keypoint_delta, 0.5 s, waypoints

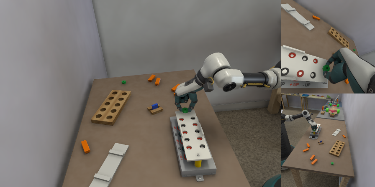R 123 569 726, 0 100 2, -95 -1 30, 7, tips 13 30 124, 16 62 125, 7 44 65, -9 41 58, -21 40 52. Base. Camera 667, -6 55 83, 99 10 0

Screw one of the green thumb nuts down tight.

R500500499491500498509500504t508536483i506465481m500500499r499501499l500500499 B500500500
